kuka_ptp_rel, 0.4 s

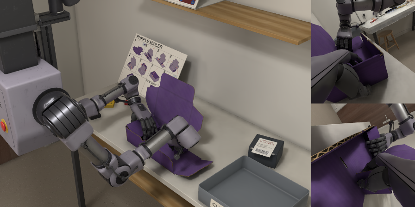R joints 24 -5 84 40 -85 -98, 591 -109 778, 45 13 -89, -10 99 9, 5, tips 16 46 124, 22 59 124, 5 73 122, -13 70 122, -33 72 109. L joints 35 -2 68 47 -106 -69, 533 113 782, -21 -16 -96, -8 99 -14, 55, tips 15 -24 123, 25 -100 124, 5 -88 125, -15 -96 122, -40 -105 101. Torso joints 559. Base. Camera -386 -1232 1872, 52 69 -50, 79 -61 -2

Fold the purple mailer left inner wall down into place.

R: PTP_REL {A1 0.06, A2 0.06, A3 -0.08, A4 0.05, A5 0.02, A6 -0.03}
R: GRIP(0.0)
L: PTP_REL {A1 -1.87, A2 -0.69, A3 4.80, A4 -0.91, A5 0.65, A6 -0.03}
L: GRIP(72.6)
L: SET_thumb({thumb_x -0.2, thumb_y 15.0, thumb_z 1.1})
L: SET_index({index_x 0.4, index_y -6.7, index_z 0.1})
L: SET_middle({middle_x 0.0, middle_y -9.8, middle_z -0.4})
L: SET_ring({ring_x -1.2, ring_y -6.5, ring_z -0.1})
